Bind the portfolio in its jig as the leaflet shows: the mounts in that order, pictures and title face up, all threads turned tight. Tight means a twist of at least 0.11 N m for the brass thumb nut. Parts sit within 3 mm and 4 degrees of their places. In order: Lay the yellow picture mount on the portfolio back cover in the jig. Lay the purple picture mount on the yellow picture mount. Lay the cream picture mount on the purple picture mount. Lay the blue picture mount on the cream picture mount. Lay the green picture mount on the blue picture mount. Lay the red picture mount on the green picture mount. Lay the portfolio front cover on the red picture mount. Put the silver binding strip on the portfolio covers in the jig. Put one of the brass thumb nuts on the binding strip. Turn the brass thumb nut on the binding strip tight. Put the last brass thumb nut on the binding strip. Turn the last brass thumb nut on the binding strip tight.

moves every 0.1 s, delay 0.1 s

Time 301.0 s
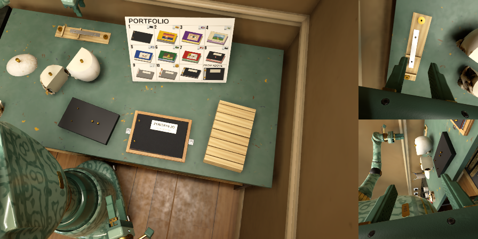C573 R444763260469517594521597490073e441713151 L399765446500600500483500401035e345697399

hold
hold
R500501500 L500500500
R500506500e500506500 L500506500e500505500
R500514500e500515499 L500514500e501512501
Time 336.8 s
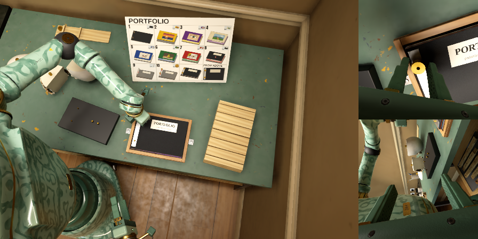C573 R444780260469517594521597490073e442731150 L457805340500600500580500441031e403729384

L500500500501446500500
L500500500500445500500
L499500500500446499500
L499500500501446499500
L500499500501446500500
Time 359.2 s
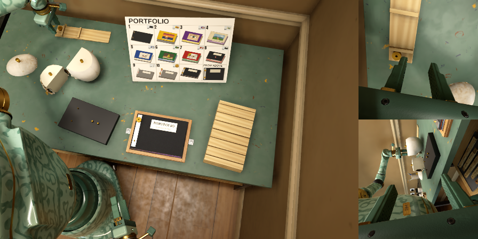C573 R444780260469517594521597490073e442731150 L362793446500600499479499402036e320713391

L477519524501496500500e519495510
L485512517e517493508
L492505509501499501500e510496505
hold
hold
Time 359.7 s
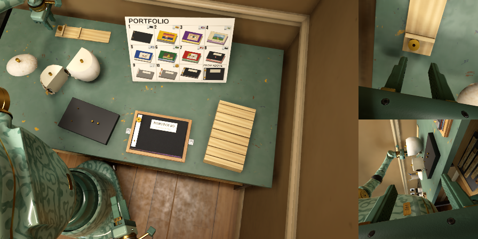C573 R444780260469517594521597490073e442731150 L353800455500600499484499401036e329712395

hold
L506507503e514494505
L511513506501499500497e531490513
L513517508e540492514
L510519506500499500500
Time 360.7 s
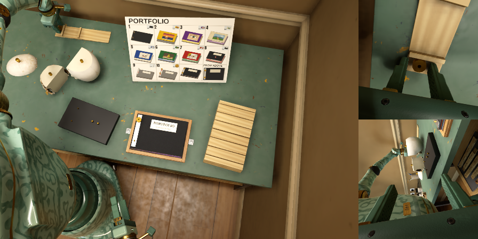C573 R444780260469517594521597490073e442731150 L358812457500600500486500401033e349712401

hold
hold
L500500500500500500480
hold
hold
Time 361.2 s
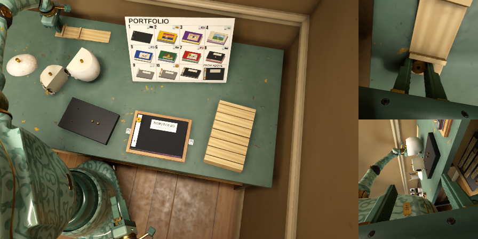C573 R444780260469517594521597490073e442731150 L359813457500600500486500401021e350713401

hold
L500501500500500500492
hold
hold
L500487500e483493498
L500474499
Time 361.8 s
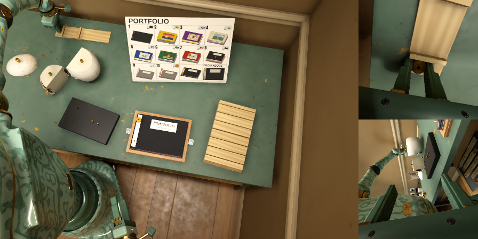C573 R444780260469517594521597490073e442731150 L359813457500600500485500401021e350713401

L501463495500499499500
L505461488499497499500e457488490
L511464477500494500500e458490486
L517467465500491501500
L521471457500489500500
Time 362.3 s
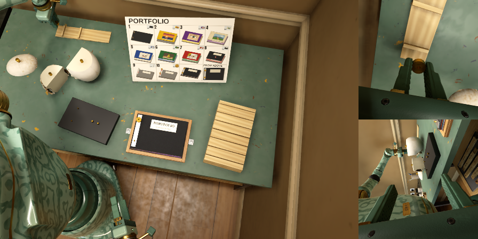C573 R444780260469517594521597490073e442731150 L362794451500600501491501400021e330706396

L522472453499489500500
L523473452499488500500
L523474452499488500500
L523474452499488500500e487497491
L523474451498489500500e492500494
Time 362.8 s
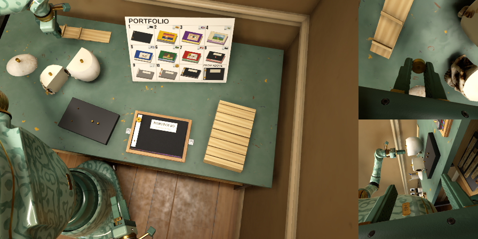C573 R444780260469517594521597490073e442731151 L373780427500600502512502401021e316702389

L524476451498488500500e498501498
L525479450498488500500e501500501
L526487449499487500500e509501506
L528494448499487500500e514504510
L529499447499486500500
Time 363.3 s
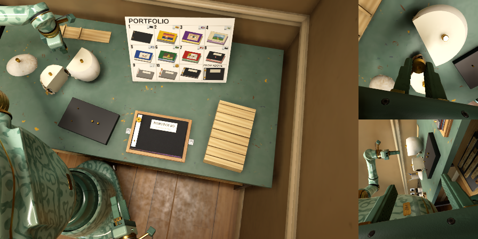C573 R444780260469517594521597490073e442731150 L386770402500600501534501406021e315702388

L528500449499486500500
L529503449499486500500
L530507449498486500500
L530511450499486500500
L530514452499486499500
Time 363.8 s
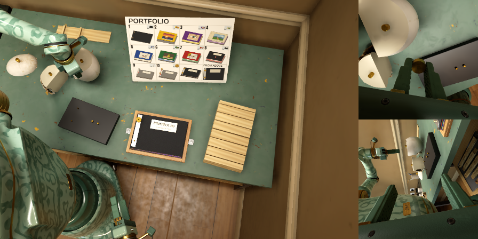C573 R444780260469517594521597490073e442731150 L401771376499600501556501417021e331704397

L531516452499486499500
L531516453499485500500
L532517453499485500500e572509501
L534517454499485500500e573508494
L534517455499485500500
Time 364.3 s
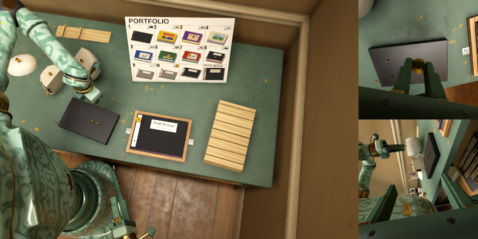C573 R444780260469517594521597490073e442731150 L418780352500600501576501435021e364708402

L534518456499484500500
L535518457500484499500
L535518458500484499500
L536518458500484499500
L536519459499484500500
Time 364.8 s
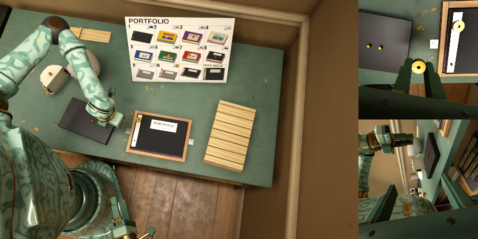C573 R444780260469517594521597490073e442731150 L436789329500600501592501460021e397718391

L535519462499485500500
L531520466500486500500
L520522477500490499500
L510523488500495499500
L503515496
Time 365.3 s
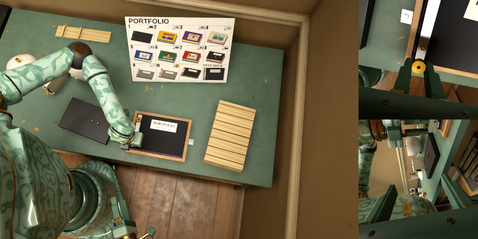C573 R444780260469517594521597490073e442731150 L451799313500600500598501482021e414729374

L500506499
hold
hold
L500501506
L501502512
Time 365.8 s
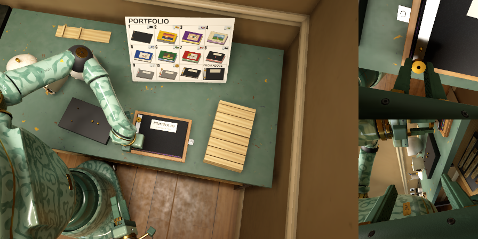C573 R444780260469517594521597490073e442731150 L451802313500600500598500482021e414731373

L501502513
L501502511
hold
hold
hold
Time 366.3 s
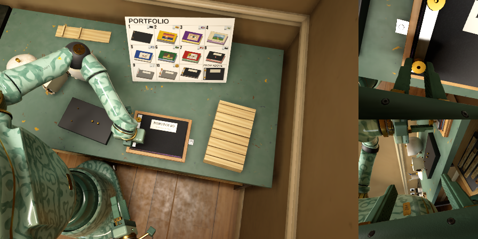C573 R444780260469517594521597490073e442731150 L452803318500600500598500483021e412731376

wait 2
L499501500
L499503500
L499504500
L499504500e501499499
L499504500
L499504500
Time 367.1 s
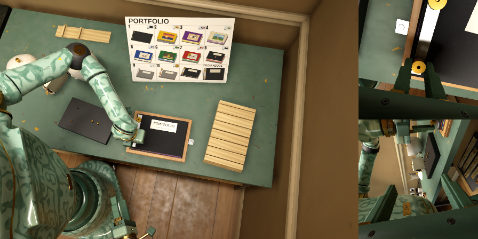C573 R444780260469517594521597490073e442731150 L452805318500600500598500482021e412732375

L499505501
L500500500500500500500
hold
hold
hold
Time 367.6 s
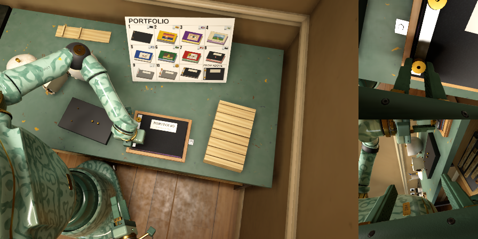C573 R444780260469517594521597490073e442731150 L452805318500600500598500482021e412731375

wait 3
L499500502
L500500503
L500500500
hold
hold
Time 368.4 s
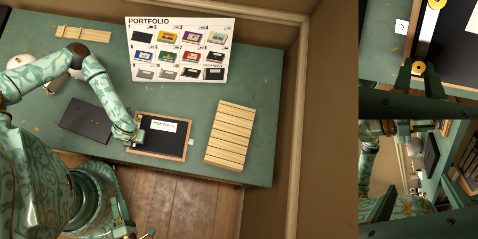C573 R444780260469517594521597490073e442731150 L452805318500600500598500482021e412731375

hold
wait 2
L499500501500522500505
L498500501500545500500
L498500501500555500500
L498500501500555500500
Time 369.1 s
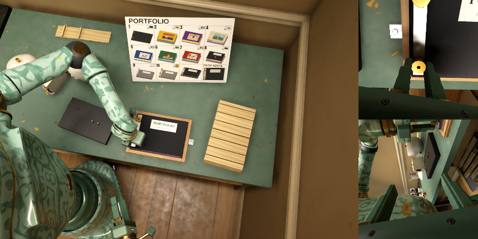C573 R444780260469517594521597490073e442731150 L452805318500600500588500453021e413729375

L498500501501556500500
L499500502501555500500
L499500502500555500500
L499500502500555500500
L500500502500555500500
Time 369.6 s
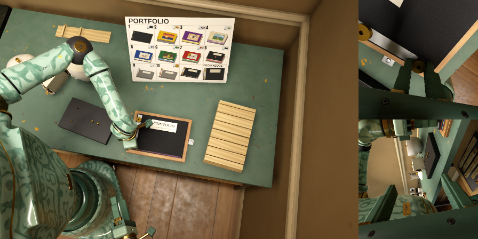C573 R444780260469517594521597490073e442731150 L451805318501600500508500400021e417721375

L500500502501556500500
L500500501501555500500
L500500501500555500500
L501500501500555500500e509483492
L501500501500556500500
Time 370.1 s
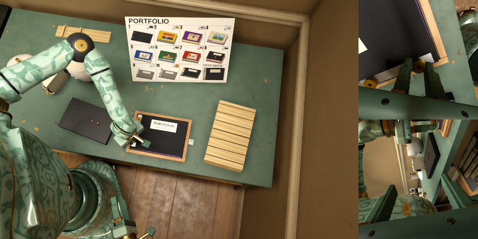C573 R444780260469517594521597490073e442731150 L452805319501600500420501440021e420713373

L501500501501555500500
L501499500501555500500
L501499500500555500500
L501500500500554500500e504494495
L501499499500556500500e502497497
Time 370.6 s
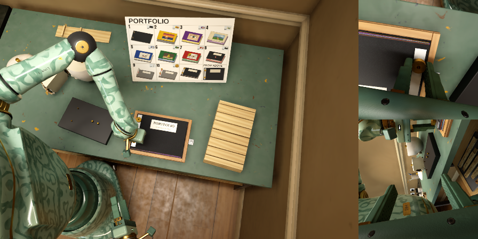C573 R444780260469517594521597490073e442731150 L452805319500600500406501535021e424705369

L501499499500556500500e500500500
L500499499500555500500
L500500499500556500500e501500499
L500499499500556500500e500501500
L500499499500555500500
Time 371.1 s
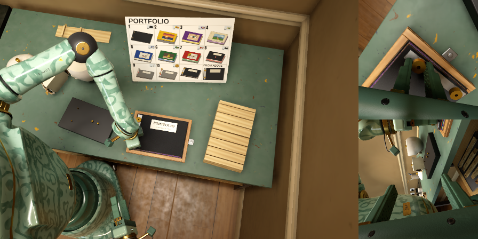C573 R444780260469517594521597490073e442731150 L453805318500600500480500598021e425704368

L499499499500556500500
L499500499500552500510
L499500499500533500500
L500499500500512500500
hold
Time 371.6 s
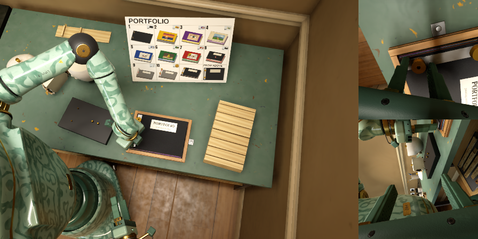C573 R444780260469517594521597490073e442731150 L453805318500600500563500578031e427701365

L500499500500496500500
L499500500500478500500
L499500500500458500500
L499499500500448500500
L499499500500446499500
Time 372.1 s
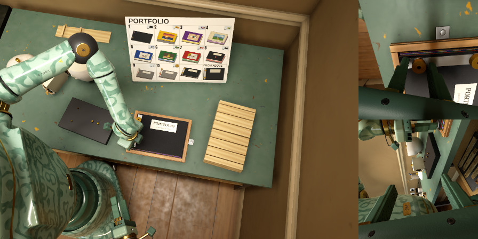C573 R444780260469517594521597490073e442731150 L453805318500600500539501592031e426703366

L499500500500446500500
L499500501500446500500
L500499501500446500500
L500499500500446500500
L499499500500445500500
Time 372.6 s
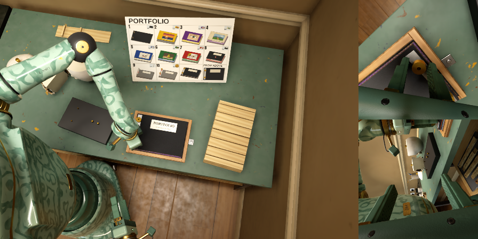C573 R444780260469517594521597490073e442731150 L452805318500600500445500583031e423709370

L499499501500446500500
L499499501500446500500
L499500500500446500500
L499500500501446499500
L499499500501446500500
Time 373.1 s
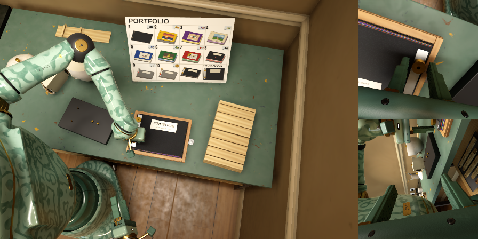C573 R444780260469517594521597490073e442731150 L452805318500600499400500499031e419716374

L499499500500446500500
L499500500500446500500
L500500500500446499500
L500500500500446499500
L499500500500446500500
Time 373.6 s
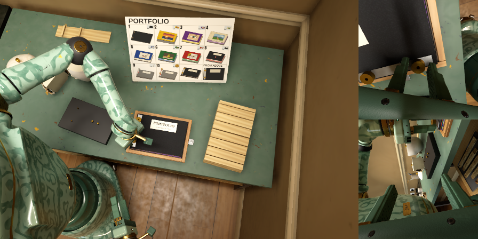C573 R444780260469517594521597490073e442731150 L452804318500600500445500417031e416723375

L499500500500446500500
L500500500501445500500
L500500500501446500500
L500500500500446500500
L499500500500446500500
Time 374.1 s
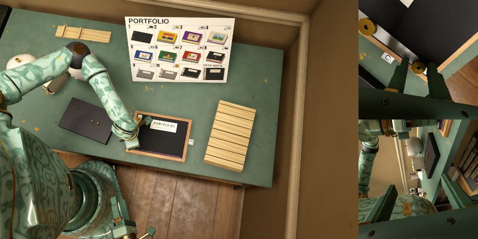C573 R444780260469517594521597490073e442731150 L452804318500600500539501408031e412732376

L499500500500446500500
L499500500500446500500e494512498
L499500500501446500500e497506499
L500499500501446500500e499502499
L500499499500446500500e500500500
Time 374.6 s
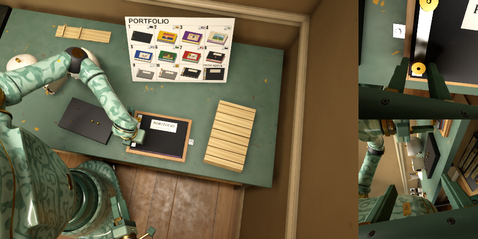C573 R444780260469517594521597490073e442731150 L452804319500600500598500482031e408738375

L500500500500451499500
L499500500500468500500
L499500500500488500500
hold
L500499500500501500485
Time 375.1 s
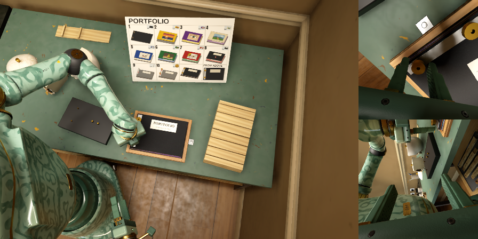C573 R444780260469517594521597490073e442731150 L452804318500600500588501548031e407740375

L500499500
L500500500500500500500
hold
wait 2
L500500500500522500500
L500500500500544500500
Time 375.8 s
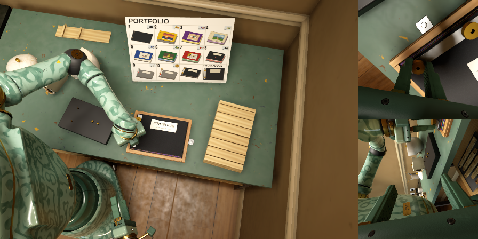C573 R444780260469517594521597490073e442731150 L452804318500600500588501548020e407740375

L499500500500553500500e510481503
L499500500500554500500
L499500500500553500500
L499499500500553500500
L499499500500553500500
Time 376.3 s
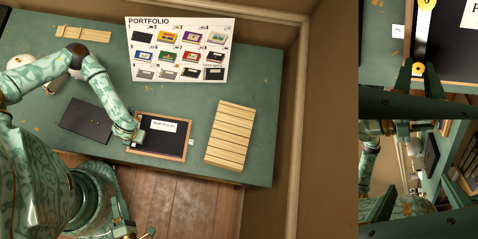C573 R444780260469517594521597490073e442731150 L452804318500600500592500462020e411732376

L499499500500553500500
L499499500500554500500
L499499500500554500500
L499499500500554500500
L499499500500553500500
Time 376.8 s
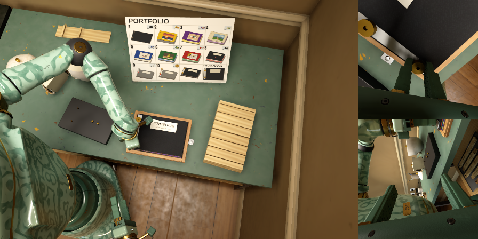C573 R444780260469517594521597490073e442731150 L452805318500600500520500402020e415724375

L499499500500553500500
L499499501500554500500
L499499501500554500500
L499499501500553500500
L499499501501554500500
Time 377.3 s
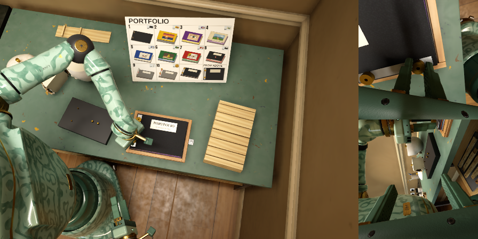C573 R444780260469517594521597490073e442731150 L452805318500600500430500429020e419717374

L499499501501554500500e508482493
L499499501500553500500
L499499501500554500500
L500499501500554500500
L500499501500554499500
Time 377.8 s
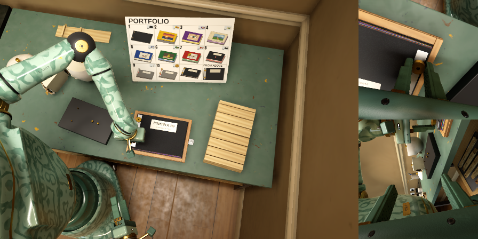C573 R444780260469517594521597490073e442731151 L452805318500600499402500518020e422709371

L500499501500554499500
L500499501501554499500e504492495
L500499501501554500500e503496496
L500499501500553500500e501499499
L500499500500553500500e500499500
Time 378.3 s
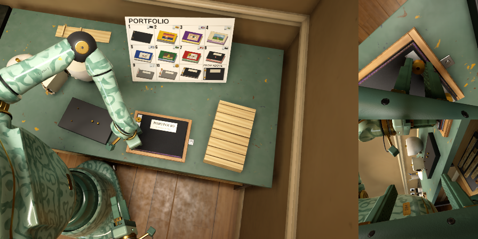C573 R444780260469517594521597490073e442731150 L452805318500600499460501592020e425704368

L500499500500554500500
L500499500500554500500
L500499500500551499510
L500499500500531499500
L500499500500512500500
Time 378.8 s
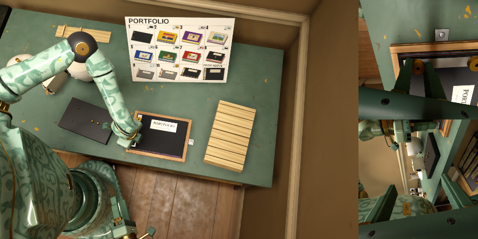C573 R444780260469517594521597490073e442731150 L452805318500600499553501585025e426701366

hold
L500500500500496500500
L500500500500476500500
L500499500500455500500
L499499500500445500500
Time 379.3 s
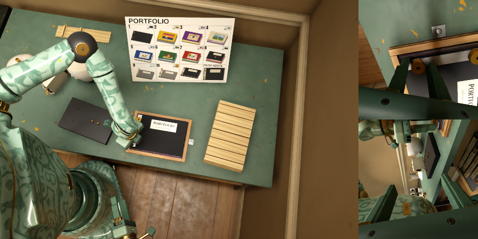C573 R444780260469517594521597490073e442731150 L452805318500600499550501587030e426701366

L499500500500443500500
L500500500500443500500
L500500500500442500500
L499500500500442500500
L499500500500444500500
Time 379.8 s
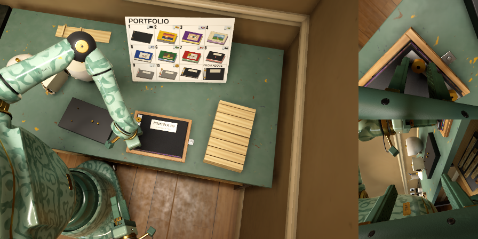C573 R444780260469517594521597490073e442731150 L452805318500600499452501587030e423708370

L500500500500443500500
L500500500500443500500
L500500500500442500500
L500500500500442499500
L500500500501442499500
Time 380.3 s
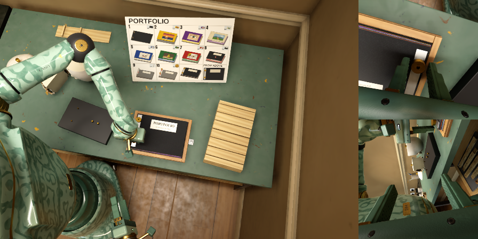C573 R444780260469517594521597490073e442731150 L452805318500600500400500504030e419715373

L499500500500442500500
L499499500500442500500
L500499500500443500500
L500500500500444500500
L499500500501443500500
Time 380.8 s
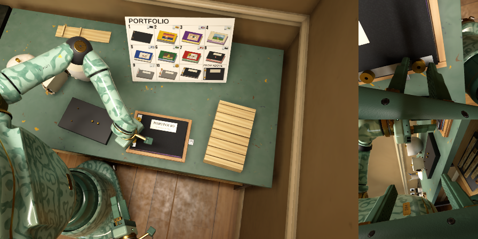C573 R444780260469517594521597490073e442731150 L452804318500600500447500415030e415723375

L499500500501443500500
L500500499500443499500
L500500500500443499500
L499500500500443500500
L499500500500442500500
